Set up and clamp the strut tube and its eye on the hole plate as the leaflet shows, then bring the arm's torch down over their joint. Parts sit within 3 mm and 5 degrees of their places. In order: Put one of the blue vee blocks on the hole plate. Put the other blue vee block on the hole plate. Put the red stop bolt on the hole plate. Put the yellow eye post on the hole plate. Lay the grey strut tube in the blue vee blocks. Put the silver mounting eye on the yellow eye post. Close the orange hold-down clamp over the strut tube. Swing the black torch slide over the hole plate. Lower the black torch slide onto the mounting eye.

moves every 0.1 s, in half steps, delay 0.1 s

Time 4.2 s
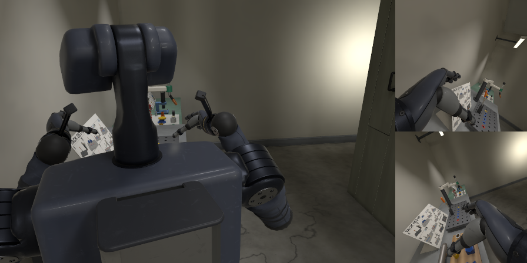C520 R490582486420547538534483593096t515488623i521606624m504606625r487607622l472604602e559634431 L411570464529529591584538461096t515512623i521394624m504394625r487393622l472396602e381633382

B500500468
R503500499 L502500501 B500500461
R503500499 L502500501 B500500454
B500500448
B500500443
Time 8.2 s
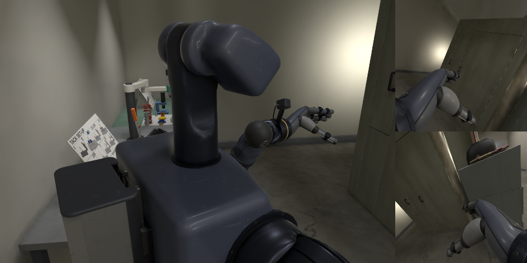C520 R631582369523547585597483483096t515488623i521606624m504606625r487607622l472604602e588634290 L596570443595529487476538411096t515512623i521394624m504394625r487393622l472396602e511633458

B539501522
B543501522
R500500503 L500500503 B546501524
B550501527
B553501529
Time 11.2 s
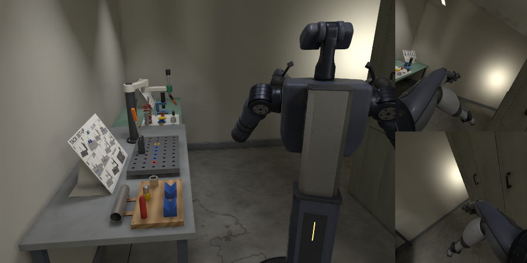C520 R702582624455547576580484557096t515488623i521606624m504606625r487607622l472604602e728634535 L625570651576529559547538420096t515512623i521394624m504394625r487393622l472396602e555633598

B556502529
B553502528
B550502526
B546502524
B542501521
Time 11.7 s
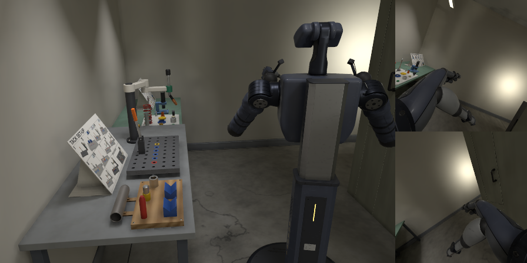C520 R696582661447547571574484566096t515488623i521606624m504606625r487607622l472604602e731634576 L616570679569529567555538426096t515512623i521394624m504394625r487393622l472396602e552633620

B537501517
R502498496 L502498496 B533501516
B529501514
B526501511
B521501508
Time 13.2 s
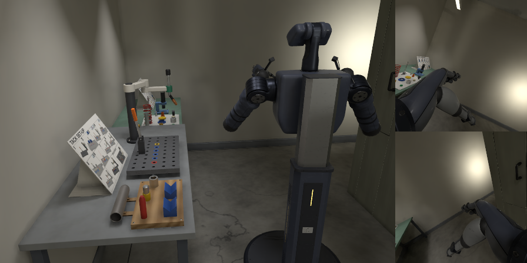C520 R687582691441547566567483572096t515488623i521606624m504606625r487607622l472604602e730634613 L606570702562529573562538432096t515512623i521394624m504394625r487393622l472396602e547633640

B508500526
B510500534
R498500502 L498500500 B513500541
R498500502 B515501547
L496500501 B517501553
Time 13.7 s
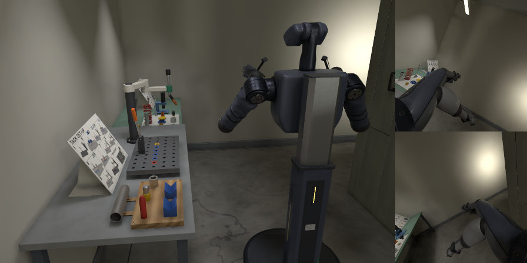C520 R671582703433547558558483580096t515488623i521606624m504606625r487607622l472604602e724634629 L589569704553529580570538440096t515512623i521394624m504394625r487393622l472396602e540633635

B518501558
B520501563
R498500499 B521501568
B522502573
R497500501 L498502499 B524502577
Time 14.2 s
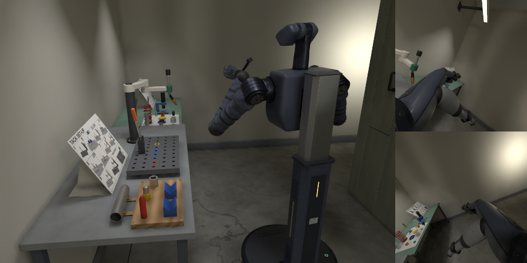C520 R637582721422547541538483591096t515488623i521606624m504606625r487607622l472604602e707634659 L557569702533529590582538458096t515512623i521394624m504394625r487393622l472396602e526633624

R496498498 B525502579
B525502581
B526502584
B526502585
B526502585
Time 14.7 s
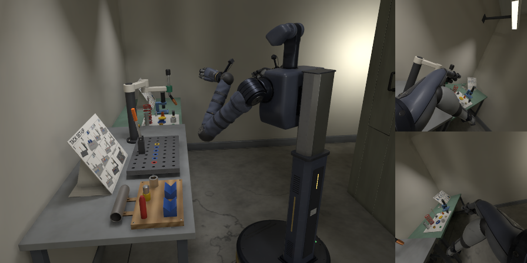C520 R589582730413547516509484598096t515488623i521606624m504606625r487607622l472604602e674634692 L518570688504529596591538484096t515512623i521394624m504394625r487393622l472396602e512633604

B526502585
B526502584
B525502582
B524502580
B523502577
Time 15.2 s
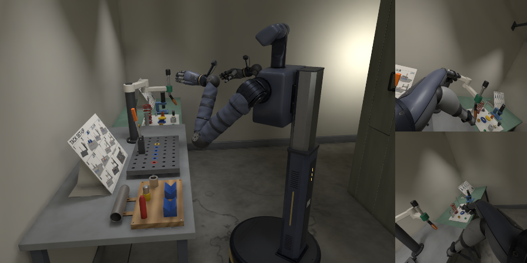C520 R538582724413547488478484596096t515488623i521606624m504606625r487607622l472604602e631634715 L485570663475529592592538513096t515512623i521394624m504394625r487393622l472396602e504633581

B523502573
B521502568
B519502563
B518502558
B516502552
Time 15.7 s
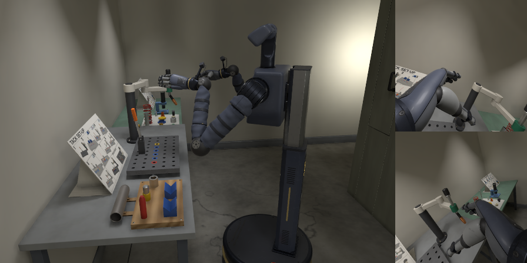C520 R500582708418547466454484587096t515488623i521606624m504606625r487607622l472604602e591634722 L464570635452529583585538536096t515512623i521394624m504394625r487393622l472396602e504633560

R502500501 B514501545
L500498502 B512501539
L503498504 B510501533
B507501526
B505501518
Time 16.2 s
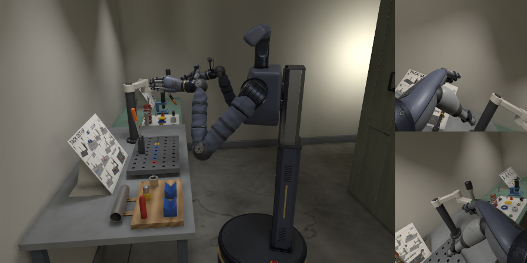C520 R480582695424547455442484580096t515488623i521606624m504606625r487607622l472604602e566634722 L455570617440529575579538548096t515512623i521394624m504394625r487393622l472396602e506633548

B503501511
R504500502 L502498502
hold
R502498502
L500500500
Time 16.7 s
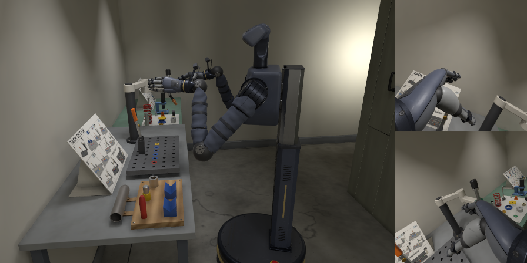C520 R478582692425547453440483578096t515488623i521606624m504606625r487607622l472604602e562634722 L454569614439529573578538550096t515512623i521394624m504394625r487393622l472396602e506633546

hold
hold
hold
hold
B500500504
B500500517
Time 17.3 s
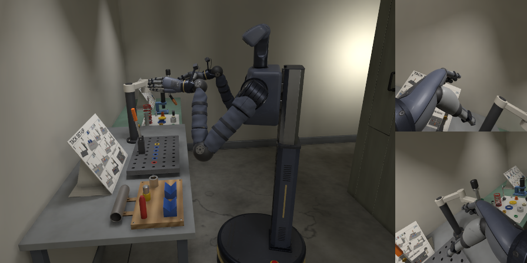C520 R478582692426547453440483578096t515488623i521606624m504606625r487607622l472604602e561634722 L454570614438529573578538550096t515512623i521394624m504394625r487393622l472396602e506633546

L500500498 B500500535
R498500496 B500500548
R498500494 L500500494 B500500548
B500500536
B500500517
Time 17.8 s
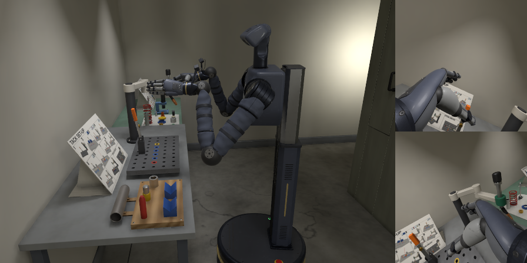C520 R467582675433547443430483569096t515488623i521606624m504606625r487607622l472604602e548634717 L455570594429529564570538560096t515512623i521394624m504394625r487393622l472396602e515633536

R504500506 L502498508
hold
L500500502
hold
hold
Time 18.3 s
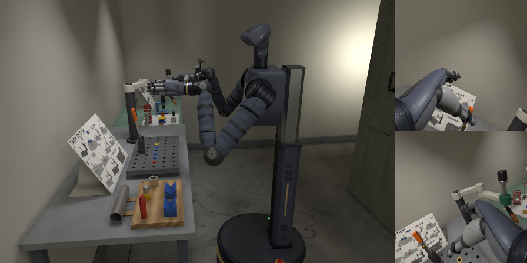C520 R467582674434547442429483568096t515488623i521606624m504606625r487607622l472604602e545634716 L455570593428529563569538561096t515512623i521394624m504394625r487393622l472396602e517633534

hold
R500500502
hold
hold
hold
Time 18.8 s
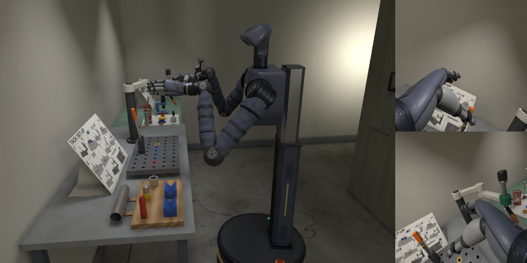C520 R467582674434547442429484568096t515488623i521606624m504606625r487607622l472604602e545634716 L455570593428529563569538561096t515512623i521394624m504394625r487393622l472396602e517633534

hold
Li501500500r500508501l500501501
Li502500500m501500500r500538496l502520507
Lm502500500r502563471l505552498
Li502500500r502554450l507563471
Lr502528451l505542452
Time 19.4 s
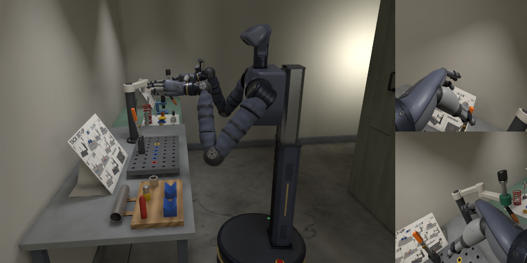C520 R467582674434547442429483568096t515488623i521606624m504606625r487607622l472604602e545634716 L455570593428529563569538561096t515512623i523395624m505394625r487433616l474419609e517633534

Lr501505472
Ll500500482
Lr500499497
Lr500500499l501500498
Ri501500500r500492501l500499501 Lr500500499
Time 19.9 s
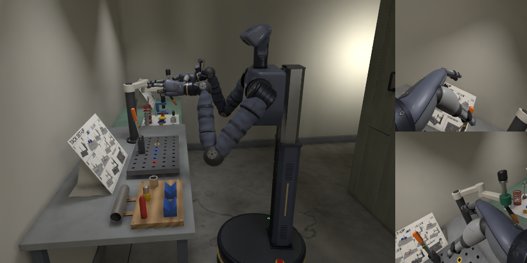C520 R467582674434547442429483568096t515488623i521606624m504606625r487607622l472604602e545634716 L455570593428529563569538561096t515512623i524395624m506394625r490460567l478462561e517633534

Ri502500500m501500500r500462496l502480507
Rm502500500r502437471l505448498
Ri502500500m502500500r502446450l507437471
Rr502473451l505458452
Rr501495472
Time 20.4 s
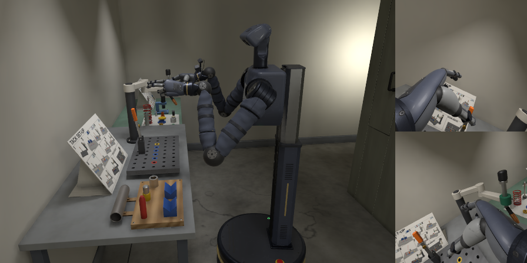C520 R467582674434547442429483568096t515488623i523605624m506606625r489541584l478543590e545634716 L455570593428529563569538561096t515512623i524395624m506394625r490460566l479461560e517633534

Rl500500482
hold
R502498502502496498500t500508501i500489501m500492500r500500499l501500498 L496508490498502496500t500492501i500511501m500508500
R506494506508490496500t500512501i500485501m500488500r500500499 L487520471493506488500t500488501i500515501m500512500
R507490512514482495500t500512501i500487500m500488500 L486536445489510479500t500488501i500513500m500512500
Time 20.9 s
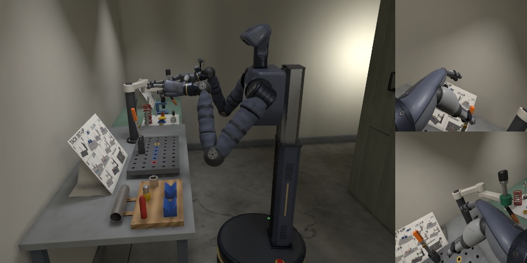C520 R467582674435548441427483566093t515492624i524599626m506602625r490540567l479539560e545634716 L455571591429532563571537560093t515508624i524401626m506398625r490460566l479461560e518633533

R507490514518476493500t500512500i500490500m500488500 L494546422485512475500t500489500i500504500m500511500
R509490514520474493500t500506500i500495500m500490500 L508552406483512473500t500494500i500503500m500505500e559478393
R511496517520472493500t500506500i500496500m500495500 L520552405483514473500t500498500i500501500m501500500
R511502517520472491500t500504500 L532552409485514473500t500492500i500506500m500503500r500500499l500500499
R511508517520472491500t501516500i499493500m500495499r500501498l500500498 L540554416485512473500t500499500i500501500m500501500r501500500
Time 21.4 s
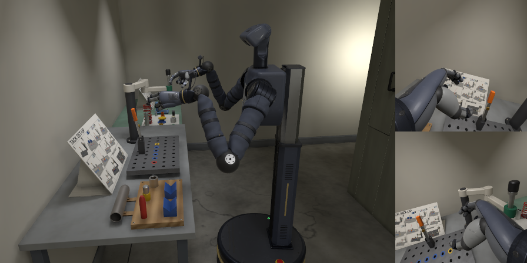C520 R470581678453562438413479545065t515506624i524586625m506587625r490540566l479539560e547626725 L457585570447555565584527547071t515496624i524411625m506409625r490460566l479461560e530628510

R511516517520472491500t500504500i500498500m500498500r500500499l500500499 L548558422483512473500t500492500i500503500m500505500r500500499
R511526517520472491500t500498500i500501500r500500501 L553562428483512473500t500503500i500498500m500501500r500500501
R511536517520474493500r500500501l500500501 L555564434485512475500
R511546517520474493500 L555568440485512481500m500499500e591510486
R511556517520472491500t500499500 L545574438482512489500e592526506
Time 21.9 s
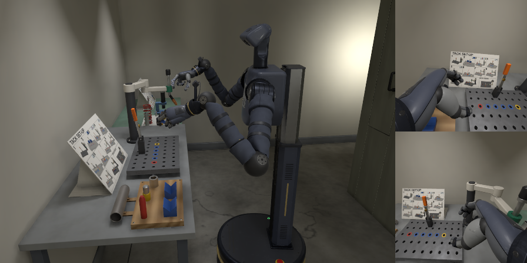C520 R474588682473577442404480517061t515509624i524585625m506585625r490540566l479539559e551621732 L471601550468573561593512535066t515494624i524412625m506412625r490460566l479461559e555624493

R509562516520472491500 L529578433482512497500e591534522
R507560514518476493500 L511582426482512503500
R508550510514482495500 L499584424482512507500
R506534506510488496500 L491584426482512507500
R502518502 L487584427484512507500
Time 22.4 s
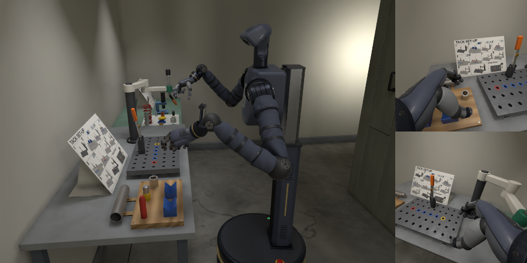C520 R477603686490587451401485494061t515508624i524585625m506585625r490540566l479539560e558622734 L476623531474582551596517522068t515495624i524412625m506412625r490460566l479461559e578631498

R500508500502498498500 L483582427484510507500
L481582429484510507500
L483574439484510505500
L488558451488506503500
L491536470492504504500
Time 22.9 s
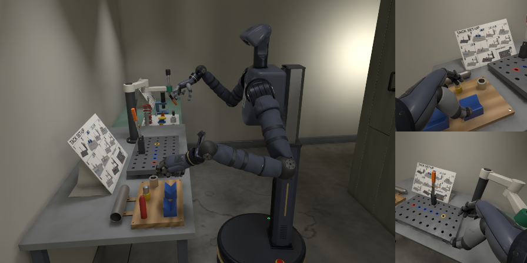C520 R477605686492587452401486492061t515508624i524585625m506585625r490540566l479539560e559622734 L472644513474587542597524509068t515495624i524412625m506412625r490460566l479461559e584632500

L497518486
hold
L500500500
hold
hold
L498514506t500496500i500502500m500502500
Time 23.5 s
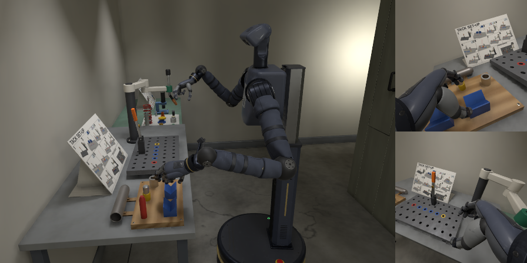C520 R477605686492587452401486492061t515508624i524585625m506585625r490540566l479539560e559622734 L471647510473587541596526507068t515495624i524412625m506412625r490460566l479461559e584632501

L497532514t501485499i499507500m500507499r500500498l500499499
L497540520t500495500i500502500m500503500r500500499l500499500
L499540520t501484499i499509500m500509499r500500498l500500499
L499540518498500500500t499507500i500498500m500498500r500500501l500500501
L499538518
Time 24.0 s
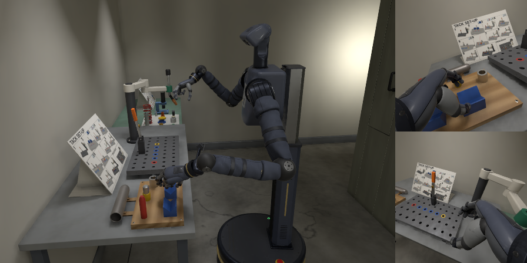C520 R477605686492587452401486492061t515508624i524585625m506585625r490540566l479539560e559622734 L471656514473587541596526507049t516483624i523419626m506419625r490460565l478461558e584635504

L499540516t498511501
R496500500 L496526510t499504500
L500516508
L502510506t500499500
L502506504
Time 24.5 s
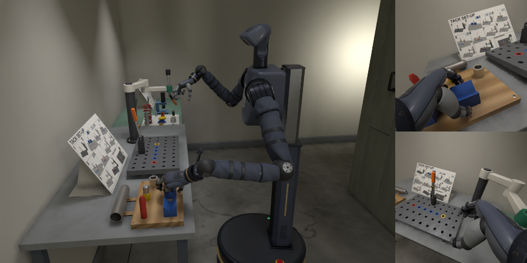C520 R477605686492587452401486492061t515508624i524585625m506585625r490540566l479539560e559622734 L470663517474588540596526507063t515492624i523414625m506415625r490460566l478461559e585638507

hold
hold
Lt500496500i500504500m500504501
Lt500489500i500512500m500512501
Lt500489500m500512500
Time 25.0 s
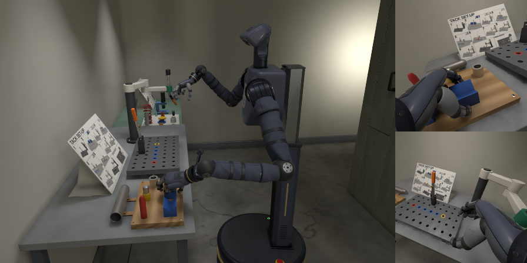C520 R477605686492587452401486492061t515508624i524585625m506585625r490540566l479539560e559622734 L470663517474588540596526507058t515490625i523416625m506417625r490460566l478461559e585638507

Lt500489500i500511500m500507500
Lt501494499i500504499m500503499
Lt502476495i499511498m500511496r500500497l501500498
Lt503460487i498520495m499519493
Lt504456484i498523494m499521492r500500497l501500497
Lt504455484i498525494m499523492r500500497
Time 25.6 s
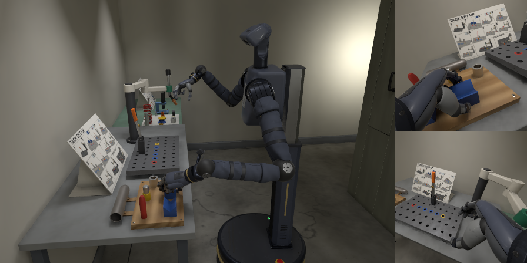C520 R477605686492587452401486492061t515508624i524585625m506585625r490540566l479539560e559622734 L471663517474588540596526507045t515484624i524423625m506424625r490460564l479461558e585638507

Lr500500497l501500498
Lr500500497l500500498
Lt504455483r500500497l500500498
Lt504456484i498524494l500500498
L500496500t503458486i498523495m500521493r500499497l500499498
L500470500
L498440502t503459486i498521495m499520493l500499498
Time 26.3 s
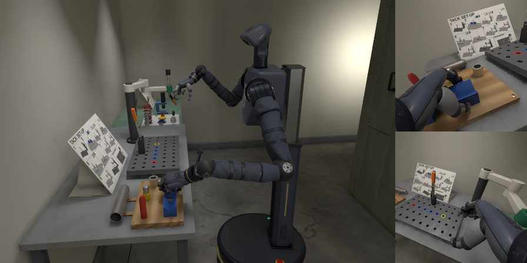C520 R477605686492587452401486492061t515508624i524585625m506585625r490540566l479539560e559622734 L471663517474588540596525507045t515484625i524423625m506425625r490460559l479460553e585638507

L495412514t504462488i498519496m499518494r499499499
L495406532t504464490i498517496m499517495l500499499
L489428564t505466490m500516495r500499499l500499499
L484462593t504467491i498516496m499515495r500499499
L481486609t504468492i498516497r500498499e457532530
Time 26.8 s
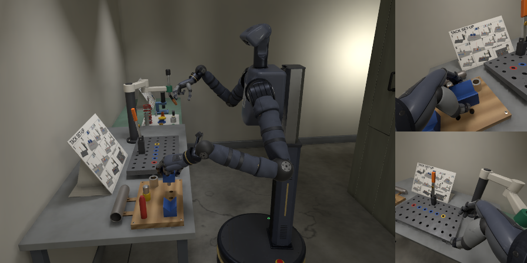C520 R477605686492587452401486492061t515508624i524585625m506585625r490540566l479539560e558622734 L469645524474588540596526507045t514485625i524424625m507425625r490459557l478459551e581635503

L481496611t504465490m499516495e452538542
L481498613t505462488i498518496m500517494e450538550
L481498611t505460487i499519495m500518494e447534556
L481498611t505458486i499521495m499519493e447534562
L481498611500502500500t505457485i498521495m499520493e447532570
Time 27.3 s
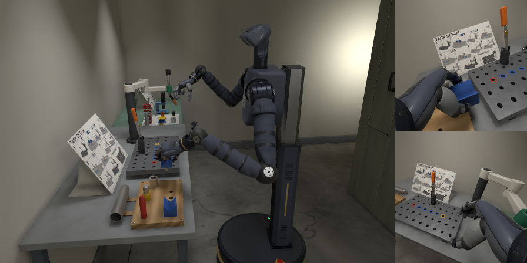C520 R477605686492587452401486492061t515508624i524585625m506585625r490540566l479539560e558622734 L464644554474588540596526507045t515485624i523424625m507425625r490457556l478458551e568644514

L481498611e448530576
L481500611t505458486e450526578
L483500611
L483498611t505459487m500519494
L479498609t505460487i499520495m500518494e453504568
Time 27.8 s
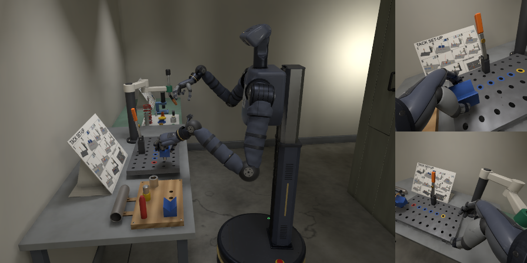C520 R477605686492587452401486492061t515508624i524585625m506585625r490540566l479539560e558622734 L458644583474588540597525506045t515485624i523424625m506426625r490457556l478458551e554652534

L477502609e440490537
L471506607t505461488i498519496e427478519
L463510602e419470514
L455514598e415464516
L450518590t504462488i499518496m499517495e417458518
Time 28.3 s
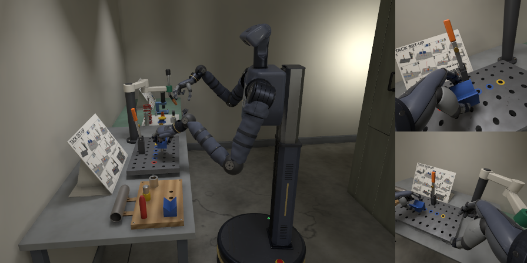C520 R477605686492587452401486492061t515508624i524585625m506585625r490540566l479539560e558622734 L450646612474588539597525506045t515485625i523424625m507426625r490457556l478458551e538649545

L453518570e427458513
L460514546e442462505
L477508523e466476502
L490502506t504462489i498518496
L498500500
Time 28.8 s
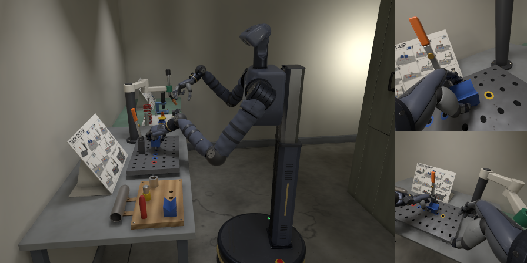C520 R477605687492587452401486492061t515508624i524585625m506585625r490540566l479539560e558622734 L439650629474588539596526506045t515485624i524424625m507425625r490457556l478458551e521639548

L500500498
Lt504463489
hold
hold
hold
hold
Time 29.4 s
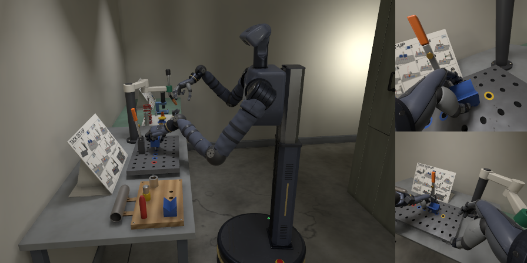C520 R477605687492587452401486492061t515508624i524585625m506585625r490540566l479539560e558622734 L439651629474588540596526506045t515485625i524424625m507425625r490457556l478458551e521639548

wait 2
L502498498500498494500
L504500498501496488500
L502500498
L502504500
L500508498
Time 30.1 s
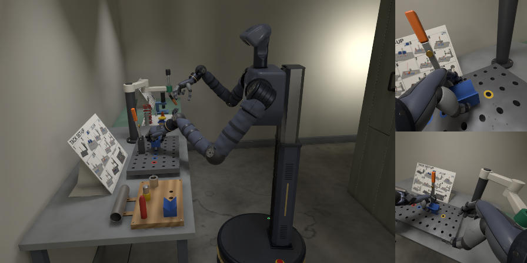C520 R477605687492587452401486492061t515508624i524585625m506585625r490540566l479539560e558622734 L440651629478589540598520508045t515485625i524424625m507425625r490457556l478458551e520639549

L502512500
L500514498
L502516500
L502520500
L502514500
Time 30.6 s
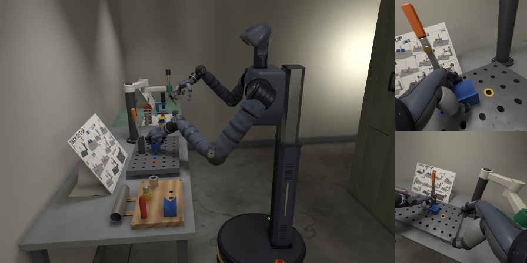C520 R477605687492587452401486492061t515508624i524585625m506585625r490540566l479539560e558622734 L439655629478589540598520508045t515485624i524424625m507425625r490457556l478458551e521640549

L502506498
hold
hold
L502500500t504472493i498513497m499513496
Lt501490499i499505499m500504499
Lt500501500i500499500m500499500
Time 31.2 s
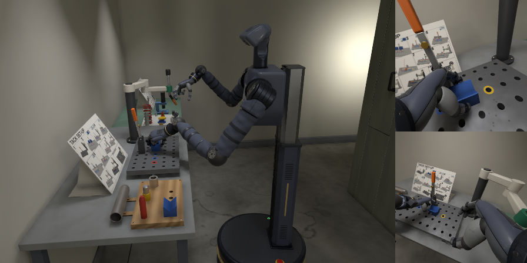C520 R477605687492587452401486492061t515508624i524585625m506585625r490540566l479539560e558622734 L439657629478589540598521508045t515485624i524424625m507425625r490457556l478458551e522641549

Lt500502500i500498500m500498500
Lt500503500i500497500m500497500
Lt500504500i500496500m500497500
Lt500505500i500493500m500494500r500502504l500502504
Lt500502500i500496500m500496500r500501503l500501503
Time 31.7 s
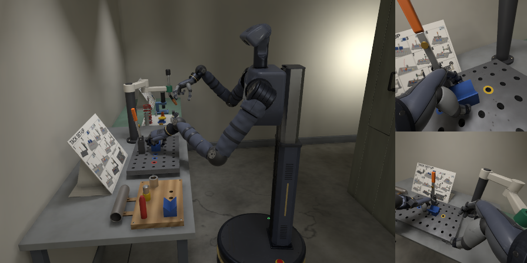C520 R477605687492587452401486492061t515508624i524585625m506585625r490540566l479539560e558622734 L440657629478589540598520508053t515488625i524420625m506421626r490457556l478458551e522641549

L500496496t500503500i500497500m500495500r500502507l501502506
L501474486i500498500m500496500r500500504l501500503
L505450474500500498500t500503500i500497500m500495500r500500504l500500503
L518438457500500494500t500503500i500497500r500500502l500500502e488484461
L533440443500500490500r500500502
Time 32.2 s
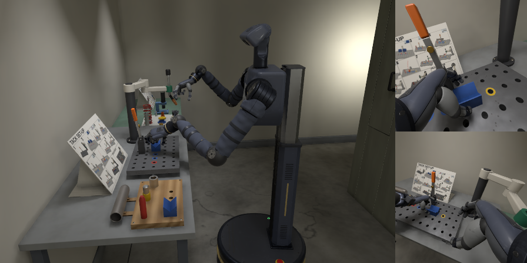C520 R477605687492587452401486492061t515508624i524585625m506585625r490540566l479539560e559622734 L440652626478589540598520508064t515493625i524414625m507414626r490459563l478460557e521640547

L549448432503502486500t500501500
L560460423503502482500r500501501l500500501
L556470412503502480500r500501501
L546478404503502480500
L533486395503502484500r500500501
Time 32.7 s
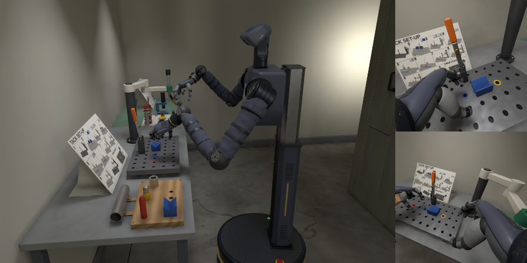C520 R477605687492587452401486492061t515508624i524585625m506585625r490540566l479539560e559622734 L453639608490590542599508508068t515495625i524412625m507412626r490459565l478460559e524637531

L523492393503500486500l501501501e536474412
L517496391503500486500e540470412
L515498391501502488500
L515500391500502492500
L515500391
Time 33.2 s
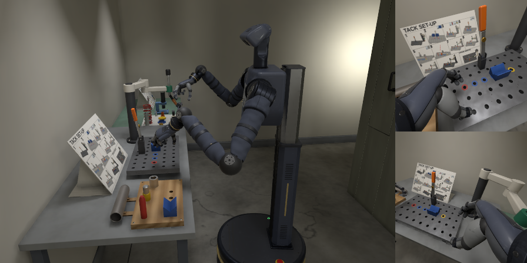C520 R477605686492587452401486492061t515508624i524585625m506585625r490540566l479539560e558622734 L460637580501590544600495507068t515495625i524412625m507412626r490460566l479461560e535631509

L517500391502500498500
L517500391
L517502393
L519504393
L519504393500500502500e570462463
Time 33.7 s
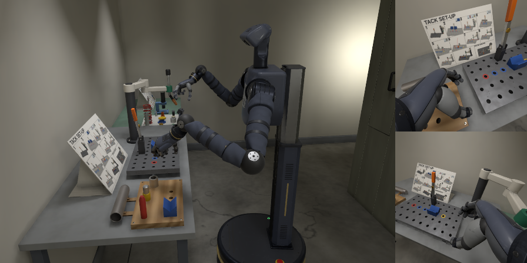C520 R477605686492587452401486492061t515508624i524585625m506585625r490540566l479539560e558622734 L465637551503589545600493507068t515495625i524412625m507412626r490460566l479461560e553620491

L519502393e565474475
L517506391e557486487
L515508391500502502500
L515510393
L515514393500500502500
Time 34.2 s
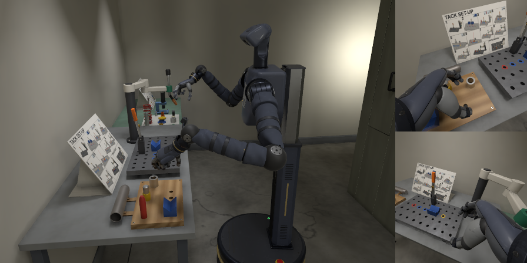C520 R477605687492587452401486492061t515508624i524585625m506585625r490540566l479539560e559622734 L469639522501589545600495506068t515495625i524412625m507412626r490460566l479461560e569614485

L515518393500500508500
L515522395499500516500
L515526397497500518500
L513528400497500518500
L510524418497500514500
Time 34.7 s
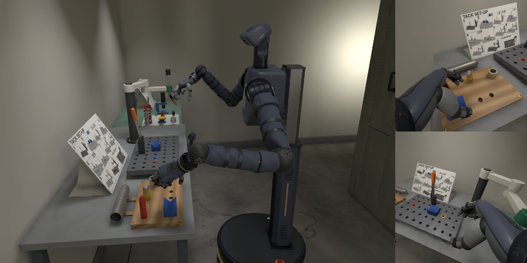C520 R477605686492587452401486492061t515508624i524585625m506585625r490540566l479539560e558622734 L473643494493589545600505506068t515495625i524412625m507412626r490460566l479461560e577619488

L507520442500500510500
L503510468500500506500
L501504486
hold
hold
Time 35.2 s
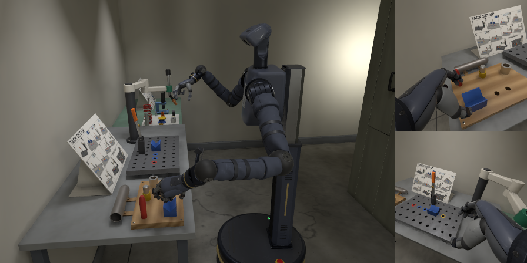C520 R477605686492587452401486492061t515508624i524585625m506585625r490540566l479539560e558622734 L474648480485588545599514506068t515495625i524412625m507412626r490460566l479461560e576621490

hold
hold
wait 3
L496516508t500497500i500502500m500502500
L493532516500500502500t501485500i499508500m500508499r500500498l500499498
L493542520t500497500i500502500m500502499r500501500l500500499
